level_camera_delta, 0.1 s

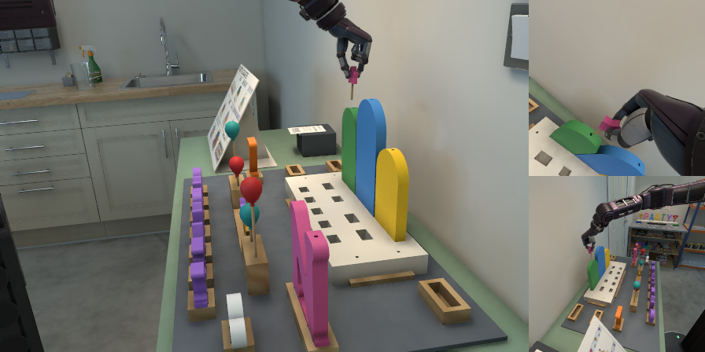R 187 149 994, 0 100 -9, 99 2 14, 2, tips 14 28 104, 14 47 105, 6 38 52, -9 36 47, -18 35 43. Base. Camera 463, -2 36 93, 100 6 0

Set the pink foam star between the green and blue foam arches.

R500504500500500499498t502510497i501489496m500499500r500500500l500500501 B500500500
